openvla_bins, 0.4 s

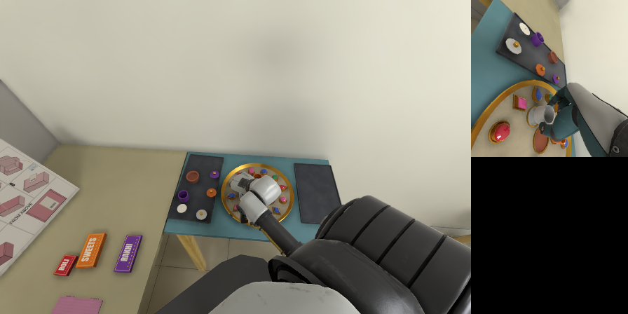R 32 140 817, 19 38 90, -83 -44 36, 21, tips 15 21 124, 15 70 125, 7 45 63, -10 43 56, -22 42 51. Base. Head -36 50. Camera 1547, 0 -64 -77

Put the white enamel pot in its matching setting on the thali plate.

129 131 130 127 129 127 17 128 128 128 128 128 128 128 128 128 128 128 128 128 128 128 128 128 128 128 128
